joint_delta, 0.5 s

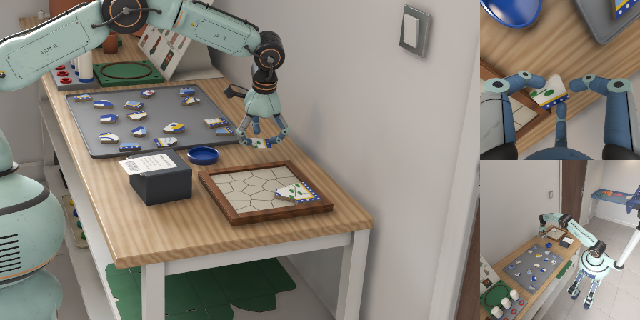R joints 96 58 56 24 68 -35, -44 -673 54, 18 -3 -98, 33 -94 9, 45, tips 0 -33 134, 21 12 130, -28 20 134. Torso joints 144. Base. Camera -1663 16 813, 84 -33 -42, -35 -94 4

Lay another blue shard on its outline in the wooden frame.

R602651245474661310485t500507497i500500500m506491496 B500500500
